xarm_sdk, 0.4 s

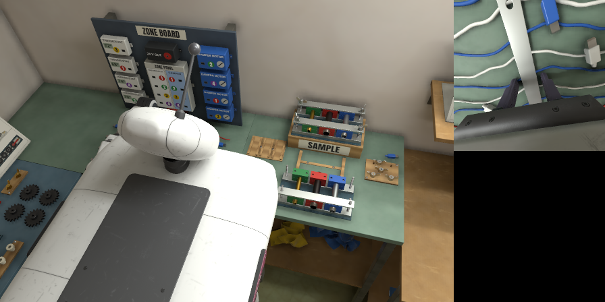R 639 383 862, 0 0 -100, -4 100 0, 46. Base. Camera -246 -286 2034, 60 24 -76, 29 -95 -8
arm.set_servo_cartesian([639.2, 382.6, 862.3, -179.9, -0.1, -177.8])
arm.set_gripper_position(358)
base.move(0.0, 0.0, 0.0)

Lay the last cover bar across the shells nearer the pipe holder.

arm.set_servo_cartesian([639.5, 382.6, 862.2, -179.9, -0.1, -177.8])
arm.set_gripper_position(68)
